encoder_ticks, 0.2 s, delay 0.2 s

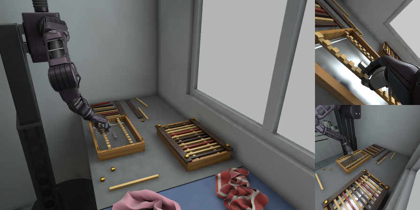R joints -16 66 -64 119 -38 -57 108, 206 -259 58, 4 -3 -100, 99 -11 4, 8, tips 13 31 104, 20 52 105, 5 51 105, -8 33 50, -17 32 46. Torso joints 850. Base. Camera -58 -1254 614, 47 79 -38, 86 -51 -1
1868,2798,1321,3398,1612,1399,3280,8,13,31,104,20,52,105,5,51,105,-8,33,50,-17,32,46,850,0,0,2048

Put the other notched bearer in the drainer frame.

1867,2780,1326,3349,1589,1440,3314,0,13,41,101,19,48,104,5,45,102,-8,34,49,-16,32,46,850,0,0,2048
